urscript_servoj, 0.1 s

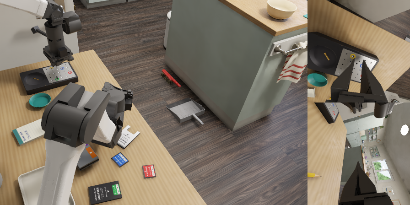R joints 36 38 121 -65 73 90, 451 100 93, 60 80 -6, 5 3 100, 0. L joints -4 12 109 59 90 -89, 372 366 44, 0 0 -100, 100 8 0, 22. Camera 85 -563 736, 48 54 -69, 79 -60 9
servoj([0.6333, 0.6641, 2.1072, -1.1412, 1.2797, 1.5789]) # right
rq_move(255) # right
servoj([-0.0694, 0.2124, 1.9000, 1.0295, 1.5742, -1.5560]) # left
rq_move(179) # left

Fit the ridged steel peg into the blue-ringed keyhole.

servoj([-0.0660, 0.2151, 1.9048, 1.0208, 1.5791, -1.5504]) # left
